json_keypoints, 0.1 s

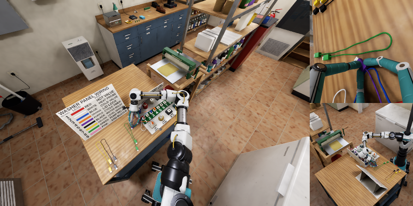R 475 -350 14, -10 65 -76, 11 -75 -65, 9, tips 0 -7 199, 12 4 199, -12 4 199. Base. Head -71 56. Camera 180 -77 902, 18 -53 -83, -95 -32 0
{"arm": {"points": [486.8, -427.3, 104.6, 473.6, -338.7, 23.4, 476.8, -360.4, 4.4], "thumb": [0.0, -7.0, 198.8], "index": [12.2, 4.5, 199.2], "middle": [-12.0, 4.2, 199.4]}, "base": [0.0, 0.0, 0.000], "head": [-1.246, 0.975]}

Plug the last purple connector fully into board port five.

{"arm": {"points": [486.5, -427.6, 102.2, 473.3, -340.2, 20.1, 476.2, -359.6, 3.0], "thumb": [0.0, 7.4, 193.9], "index": [-9.0, -4.8, 191.0], "middle": [9.3, -5.2, 191.3]}, "base": [0.1, -0.2, 0.000]}
